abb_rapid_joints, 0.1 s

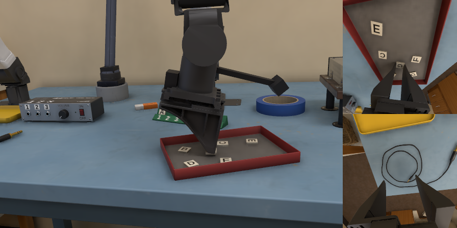R joints 1 29 69 86 90 -1, 399 -293 118, -7 0 -100, -5 100 0, 75. L joints -9 25 97 60 78 -94, 422 367 20, 1 -21 -98, 100 9 -1, 19. Camera 936 436 226, -93 -25 -27, -24 97 -7
T_ROB_R: MoveAbsJ [1.4,29.3,69.1,85.7,90.2,-1.4], vmax, fine, tool0;
T_ROB_R: g_MoveTo 75.0;
T_ROB_L: MoveAbsJ [-9.2,24.6,96.5,60.3,78.2,-94.3], vmax, fine, tool0;
T_ROB_L: g_MoveTo 18.9;

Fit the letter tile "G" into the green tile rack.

T_ROB_L: MoveAbsJ [-9.2,24.1,96.4,58.4,78.1,-82.5], vmax, fine, tool0;
T_ROB_L: g_MoveTo 16.3;
